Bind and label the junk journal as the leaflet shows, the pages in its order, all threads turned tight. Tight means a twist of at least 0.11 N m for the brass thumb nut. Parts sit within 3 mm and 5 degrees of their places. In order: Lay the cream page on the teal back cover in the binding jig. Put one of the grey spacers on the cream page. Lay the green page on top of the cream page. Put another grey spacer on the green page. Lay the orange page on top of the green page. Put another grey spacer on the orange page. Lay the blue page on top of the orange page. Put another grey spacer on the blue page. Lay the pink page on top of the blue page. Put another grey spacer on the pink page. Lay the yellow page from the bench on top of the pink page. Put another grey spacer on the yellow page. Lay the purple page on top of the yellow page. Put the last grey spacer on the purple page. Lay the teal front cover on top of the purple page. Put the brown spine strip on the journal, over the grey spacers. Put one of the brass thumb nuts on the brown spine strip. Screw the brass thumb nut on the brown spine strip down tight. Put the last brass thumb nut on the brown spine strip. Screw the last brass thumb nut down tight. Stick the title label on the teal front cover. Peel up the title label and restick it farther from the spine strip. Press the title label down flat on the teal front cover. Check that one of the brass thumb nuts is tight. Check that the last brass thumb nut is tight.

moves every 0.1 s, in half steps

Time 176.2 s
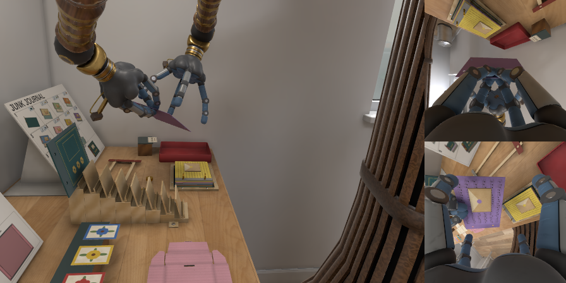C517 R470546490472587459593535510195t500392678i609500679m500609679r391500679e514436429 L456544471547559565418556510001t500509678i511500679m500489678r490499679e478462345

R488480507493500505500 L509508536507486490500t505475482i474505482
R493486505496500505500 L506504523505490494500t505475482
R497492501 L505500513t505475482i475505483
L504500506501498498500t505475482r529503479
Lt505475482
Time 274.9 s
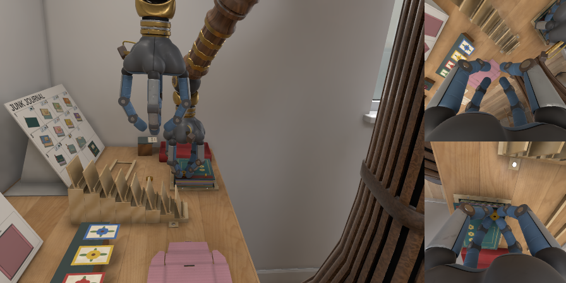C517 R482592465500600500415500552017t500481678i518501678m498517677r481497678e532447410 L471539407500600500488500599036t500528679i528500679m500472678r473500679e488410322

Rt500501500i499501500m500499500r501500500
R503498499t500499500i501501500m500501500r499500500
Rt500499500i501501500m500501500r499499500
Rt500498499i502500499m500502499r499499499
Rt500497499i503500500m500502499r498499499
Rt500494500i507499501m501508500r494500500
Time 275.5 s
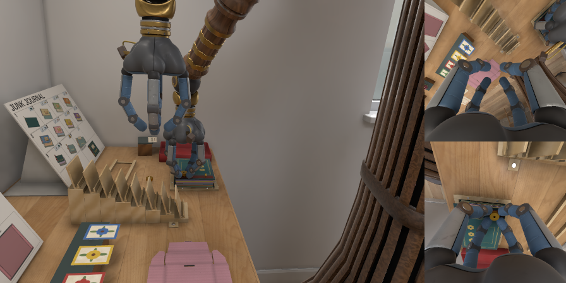C517 R482592465500600500415500552024t500477678i521502678m498520677r478497678e532447410 L471539407500600500488500599036t500528679i528500679m500472678r473500679e488410322

Ri507499501r493502500
Ri505499501r495502501
Rm501503501
R503496504i501499500r500501500
R501490503i501499500
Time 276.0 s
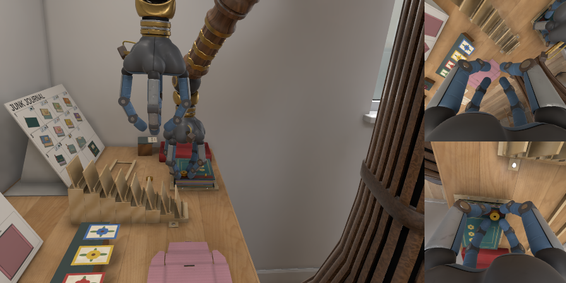C517 R482592465500600500415500552035t500472679i527500679m500527678r472499679e532447410 L471539407500600500488500599036t500528679i528500679m500472678r473500679e488410322

R502486501
R502482501
R502484501
R502490501
R504496502
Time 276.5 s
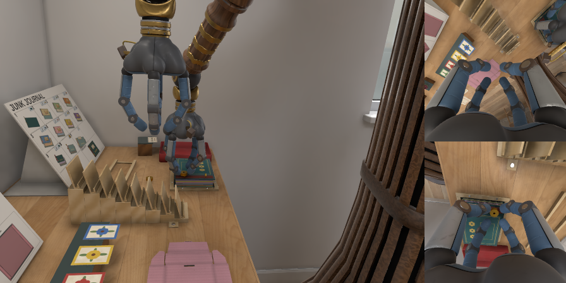C517 R482588465500600500415500552035t500472679i528500679m500528678r472500678e532444410 L471539407500600500488500599036t500528679i528500679m500472678r473500679e488410322

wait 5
R504500502
hold
hold
hold
R503496504500480500500e506514496
R503494504500458500500
R502488501500434500500
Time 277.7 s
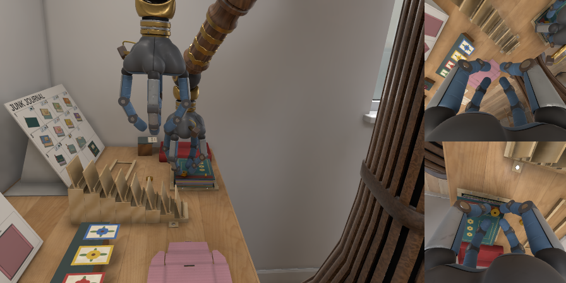C517 R482588465500600500408500538035t500472679i528500679m500528678r472500678e534446408 L471539407500600500488500599036t500528679i528500679m500472678r473500679e488410322

R502482501500416500500
R501478503500408500500e523518485
R495476502500406500500e522522486
R484478506500406500500e512522495
R473482509500406500500e500526504
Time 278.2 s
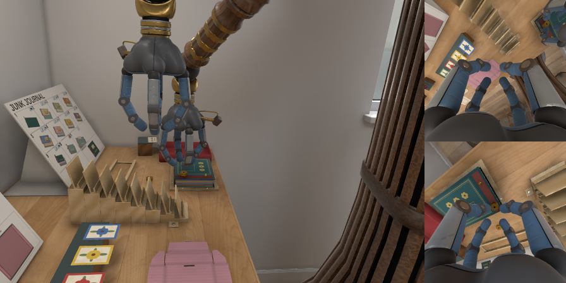C517 R481583465500600501407500463035t500472679i528500679m500528678r472500678e539450405 L471539407500600500488500599036t500528679i528500679m500472678r473500679e488410322

R467490513500408500500e496532509
R463498513500408500500e491538514
R463502513500406500500e487540518
R463500513500406500500e486538520
R463498513499408502500e489538519
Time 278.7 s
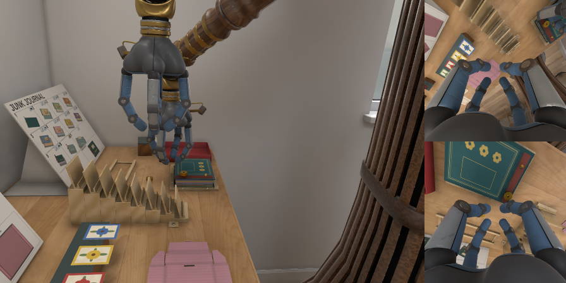C517 R470581468501600501481501402035t500472679i528500679m500528678r472500678e538459408 L471539407500600500488500599036t500528679i528500679m500472678r473500679e488410322

R465500512499408502500
R465500512499406502500
R463500513500406500500
R465502512500408500500
R471506510499408502500e488538525
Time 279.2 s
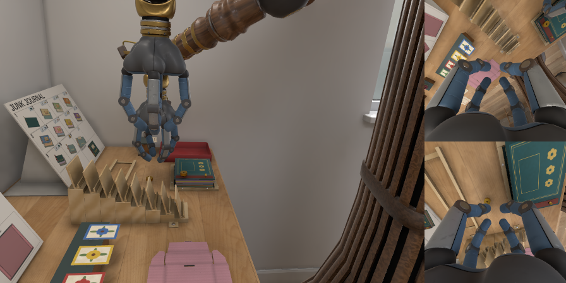C517 R459582471501600501565500424035t500472679i528500679m500528678r472500678e534468413 L471539407500600500488500599036t500528679i528500679m500472678r473500679e488410322

R475510510499408502500e493542523
R483514507499406502500e496542522
R488518505499406502500e502540519
R494518504499408502500e505540518
R498518504499408502500
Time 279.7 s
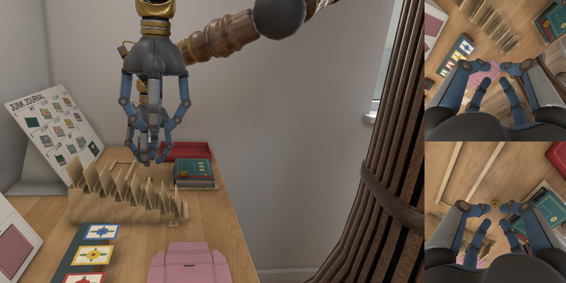C517 R454586473500600500600500504035t500472679i528500679m500528678r472500678e535479418 L471539407500600500488500599036t500528679i528500679m500472678r473500679e488410322

R502516501499406502500
R504512502500406500500
R502508501500410500500
R502506501500428500500
R501504503499448502500
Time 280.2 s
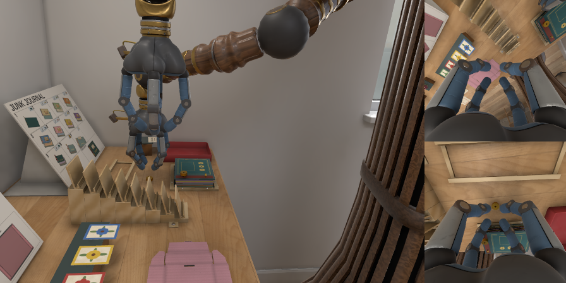C517 R454590473500600501568499573035t500472679i528500679m500528678r472500678e539488420 L471539407500600500488500599036t500528679i528500679m500472678r473500679e488410322

R503500504497472501500
R504498502
hold
hold
hold
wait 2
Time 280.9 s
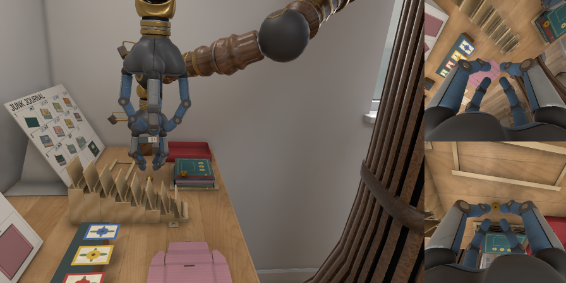C517 R454590473500600500554500584035t500472679i528500679m500528678r472500678e539489420 L471539407500600500488500599036t500528679i528500679m500472678r473500679e488410322

R503516504
R503532504
R504542502
R502542501
R502534501
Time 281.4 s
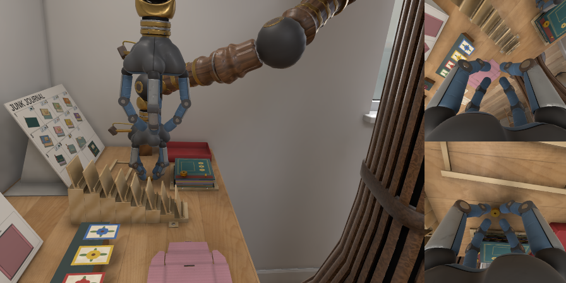C517 R454599473500600500554500584035t500472679i528500679m500528678r472500678e539493424 L471539407500600500488500599036t500528679i528500679m500472678r473500679e488410322

R502524501
R502510501
hold
hold
Rt500502500i498500500m500498500r502500500
Rt500508500i492500500m500492500r507500500
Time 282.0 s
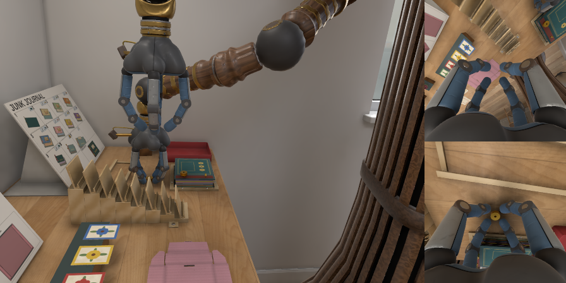C517 R454602473500600500554500584035t500473679i527500679m500527679r473500678e539494425 L471539407500600500488500599036t500528679i528500679m500472678r473500679e488410322

Rt500512500i488500500m500489500r511500500
Rm500489500r511500500
Rt500504498i494500497m500494497r506500497
Rt500506496i491500494m500490494r509500494
Rt500509493i487500491m500486490r513500491
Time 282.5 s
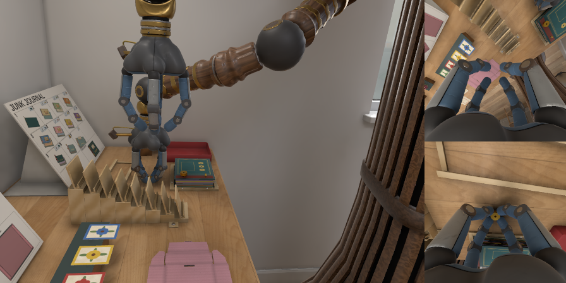C517 R454602473500600500554500584018t500482679i519500678m500519679r481499678e539494425 L471539407500600500488500599036t500528679i528500679m500472678r473500679e488410322

Rt500509495m500487492r512501493
Rt500508495
R504498502i489500494
hold
R502496501
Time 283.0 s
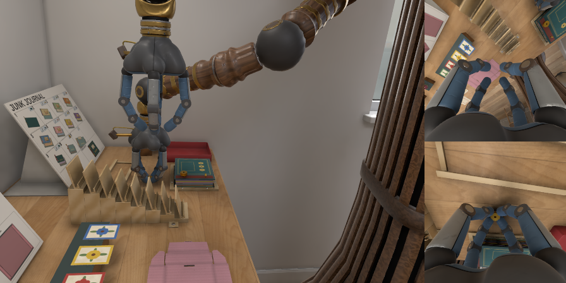C517 R454602473500600500554500584017t500482678i518500677m500519678r481499678e539494425 L471539407500600500488500599036t500528679i528500679m500472678r473500679e488410322

R502482501
R506462501
R522440500500498500500e515486474
R544430497500496500500e533484460
R574444494500492500500
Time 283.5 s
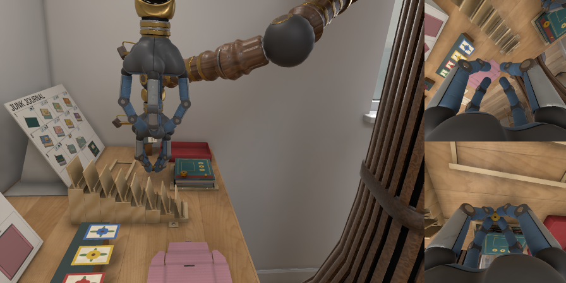C517 R458591472499600500553501585017t500482678i518500677m500519678r481499678e544491418 L471539407500600500488500599036t500528679i528500679m500472678r473500679e488410322

R598466490501490498500
R610480489501488498500
R610482489501488498500
R609482491501490498500
R604484493502490496500
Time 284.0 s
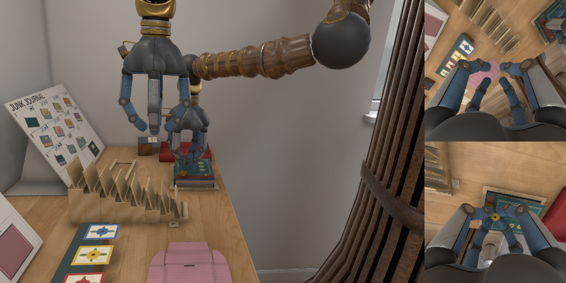C517 R486583469498600500544501590017t500482678i518500677m500519678r481499678e567490405 L471539407500600500488500599036t500528679i528500679m500472678r473500679e488410322

R588488492500490496500
R570494494499492497500
R544506497
R520514501
R505512503
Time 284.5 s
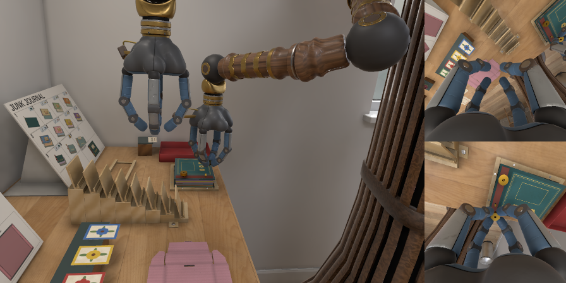C517 R502583468499600500539500592017t500482678i518500677m500519678r481499678e579491401 L471539407500600500488500599036t500528679i528500679m500472678r473500679e488410322

hold
R504500502501500498500
hold
L504498502
R502498501
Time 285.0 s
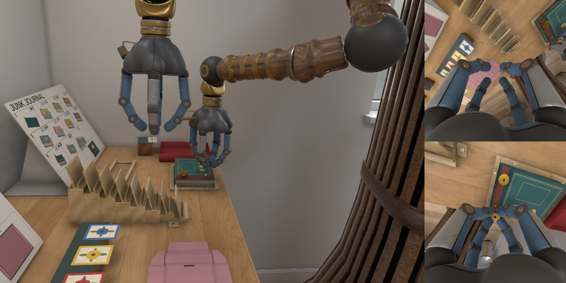C517 R502584468500600500539500592017t500482678i518500677m500519678r481499678e579491401 L471539407500600500488500599036t500528679i528500679m500472678r473500679e488410322

hold
hold
Ri490499495m501488494
hold
hold
R500504500
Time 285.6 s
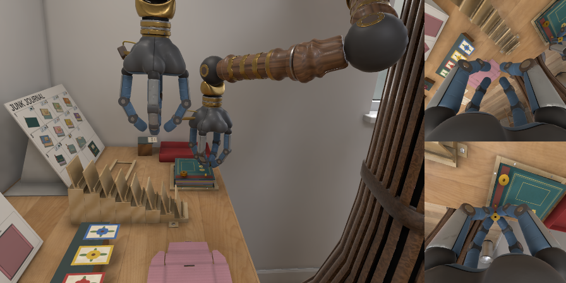C517 R502584468500600500539500592017t500482678i518499678m500519678r481500677e579491401 L471539407500600500488500599036t500528679i528500679m500472678r473500679e488410323

R497512501
R496518500
R494522499
R496520500
R497516501499500502500
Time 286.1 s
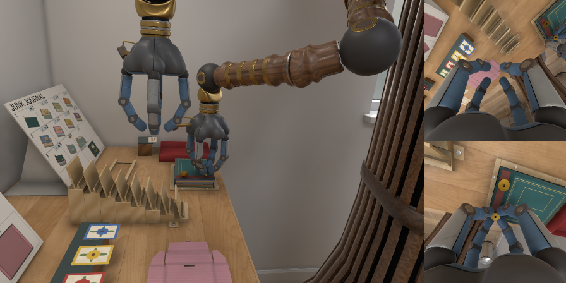C517 R500589467500600500539499592017t500482678i518499678m500519678r481500677e578493402 L471539407500600500488500599036t500528679i528500679m500472678r473500679e488410323

R500512500
R502510501
Ri489500494m500487493r511499494
hold
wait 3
Lt500504502i506500502m500496502r493500502
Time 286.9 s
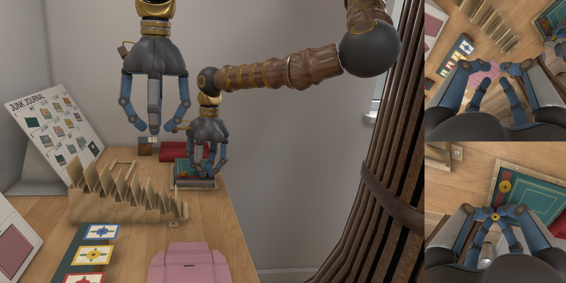C517 R500591467500600500539500592017t500482678i518499678m500519678r481499677e578494403 L471539407500600500488500599036t500528679i528500679m500472678r473500679e488410323

Lt500524507i532500508m500476507r468500508
Lt500548507i577500502m500447507r422500502
Lt500567500i597500485m500439502r403500485
Lt500554495i584500471m500442494r416500471
Lt500534492m500464492
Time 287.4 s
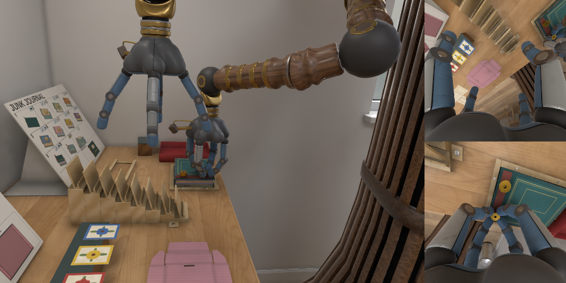C517 R500591467500600500539500592017t500482678i518499678m500519678r481499677e578494403 L471539407500600500488500599168t500596684i625500673m500409685r375500673e488410323

Lt500514495
Li508500494r492500494
hold
R504498502500504500500 Lt500493500m500502500
R504498502500520500500 Lt500486500m500508500
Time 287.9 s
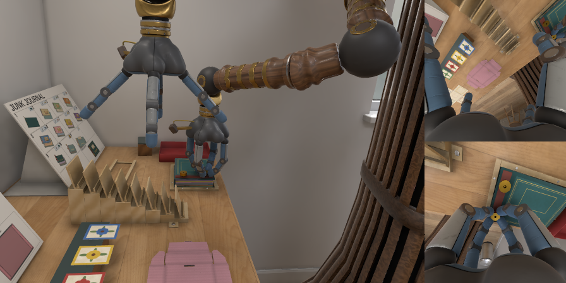C517 R500591467500600500539500592017t500482678i518499678m500519678r481499677e578493403 L471539407500600500488500599195t500610679i646500657m500391679r354500657e488410323

R502498501500540500500e479478492 Lm500512500
R502498501500570500500 Lt500492500m500511500
R504498502500596500500 Lt500495500m500511500
R502498501500606500500 Lt500496500m500511500
R502498501500608500500 Lt500495500m500511500
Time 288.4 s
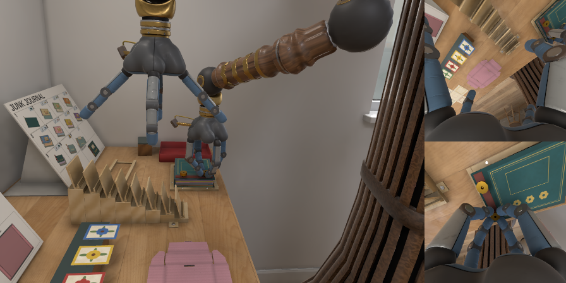C517 R500591467500600500590500543017t500482678i518499678m500519678r481499677e567480399 L471539407500600500488500599164t500593679i646500657m500409679r354500657e488410323

R502498501500608500500 Lt500494500m500511500
R502498501500608500500 Lt500493500m500511500
R502498501500608500500e446436505 Lt500492500m500511500
R502498501500608500500 Lt500492500m500511500
R502498501500608500500 Lt500492500m500511500
